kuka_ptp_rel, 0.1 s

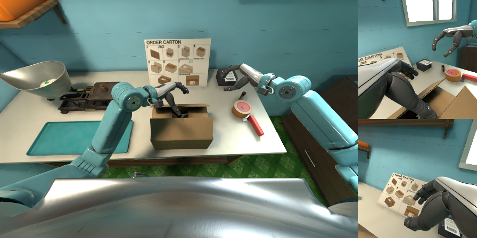R joints 23 51 -21 113 64 -36 26, 518 -202 282, 26 61 -75, 91 11 41, 46, tips 15 16 125, 22 77 126, 4 77 125. L joints 23 13 -29 121 34 -71 35, 430 -13 254, -2 -60 -80, -93 30 -20, 90, tips 15 6 125, 21 -99 126, 4 -100 126. Torso joints 397. Base. Head 0 58. Camera 109 0 638, 52 0 -85, 0 -100 0

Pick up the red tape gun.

R: PTP_REL {A1 -3.92, A2 -3.04, A3 4.22, A4 -0.68, A5 -5.12, A6 1.37, A7 5.78}
R: GRIP(46.1)
L: PTP_REL {A1 -1.83, A2 -0.28, A3 -1.12, A4 1.68, A5 -5.16, A6 0.42, A7 7.28}
L: GRIP(90.1)
